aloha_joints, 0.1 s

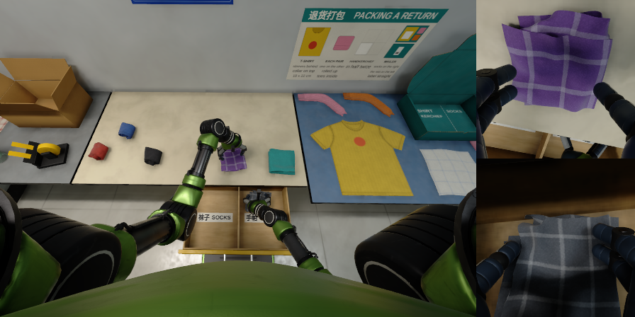R joints -25 -24 89 46 -25 67, 377 -99 701, 60 -9 -79, -5 -100 8, 74, tips 0 -46 145, 12 45 147, -12 46 147. L joints -15 13 86 35 -82 116, 541 30 859, 0 2 -100, 17 -99 -2, 79, tips 0 49 146, 12 -47 147, -12 -47 147. Torso joints 678. Base. Head 0 62. Camera 96 0 1665, 47 0 -88, 0 -100 0
[-0.270, 0.231, 1.508, 0.615, -1.437, 2.017, 0.63, 0.000, 0.049, 0.146, 0.012, -0.047, 0.147, -0.012, -0.047, 0.147, -0.431, -0.425, 1.556, 0.797, -0.444, 1.174, 0.59, 0.000, -0.046, 0.145, 0.012, 0.045, 0.147, -0.012, 0.046, 0.147, 0.678, 0.000, 0.000, 0.000, 0.000, 1.084]

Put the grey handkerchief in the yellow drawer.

[-0.270, 0.231, 1.507, 0.615, -1.437, 2.017, 0.63, 0.000, 0.049, 0.146, 0.012, -0.048, 0.147, -0.012, -0.047, 0.146, -0.436, -0.421, 1.549, 0.786, -0.435, 1.188, 0.59, 0.000, -0.046, 0.146, 0.012, 0.045, 0.147, -0.012, 0.046, 0.147, 0.678, 0.000, 0.000, 0.000, 0.003, 1.083]
